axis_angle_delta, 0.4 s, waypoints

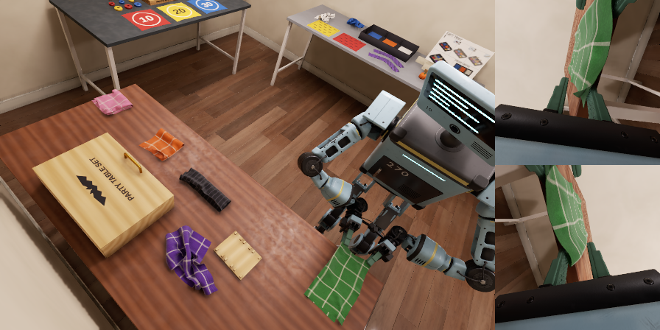R 435 -34 12, 97 22 -11, 11 1 99, 32. L 439 80 12, 97 -21 -10, -11 -1 -99, 31. Base. Camera 1169 -207 1005, -57 -30 -76, -64 75 19

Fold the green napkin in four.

right position: 0.0 0.0 -0.3; rotation: 0.10 0.94 0.32 0.1; gripper: 2.6
left position: -0.1 0.1 -0.4; rotation: 0.76 0.38 -0.53 0.1; gripper: 2.5
base: 0.0 0.0 0.0
